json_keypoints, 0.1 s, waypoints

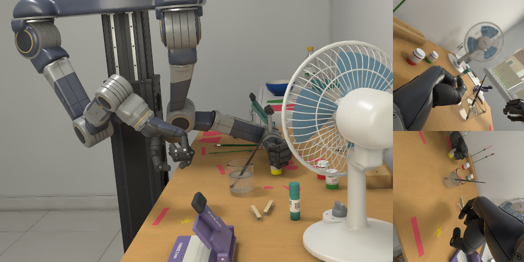R 341 221 110, 32 20 -93, -53 85 0, 11, tips 17 28 106, 18 65 108, 6 44 74, -10 40 66, -21 39 59. L 103 428 80, 86 -51 -1, -51 -86 0, 0, tips 35 -65 102, 20 -42 64, 6 -40 64, -10 -37 58, -21 -34 68. Camera 1439 460 462, -96 -16 -22, -15 99 -8
{"right": {"points": [302.4, 197.2, 221.7, 348.8, 207.7, 110.4, 332.3, 234.1, 110.4], "thumb": [17.3, 28.3, 106.0], "index": [17.5, 65.3, 108.1], "middle": [6.3, 43.6, 73.9], "ring": [-9.7, 40.2, 66.0], "little": [-21.3, 38.6, 59.5]}, "left": {"points": [0.5, 489.5, 80.9, 98.3, 419.3, 79.9, 108.6, 436.5, 79.8], "thumb": [35.1, -65.4, 101.6], "index": [20.3, -42.3, 63.8], "middle": [5.6, -40.1, 64.1], "ring": [-9.9, -37.4, 58.1], "little": [-20.8, -33.8, 67.8]}}

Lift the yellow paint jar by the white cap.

{"right": {"points": [302.4, 197.8, 221.5, 348.8, 208.5, 110.2, 331.9, 235.2, 110.3], "thumb": [17.2, 28.2, 106.0], "index": [18.0, 65.4, 107.9], "middle": [6.3, 43.7, 73.8], "ring": [-9.7, 39.7, 65.3], "little": [-21.0, 38.5, 58.9]}, "left": {"points": [0.4, 489.8, 80.6, 98.3, 419.7, 80.4, 108.5, 436.8, 80.3], "thumb": [34.4, -65.6, 102.0], "index": [21.1, -41.8, 63.5], "middle": [5.3, -40.1, 64.3], "ring": [-9.5, -37.3, 58.4], "little": [-22.8, -39.7, 47.8]}}
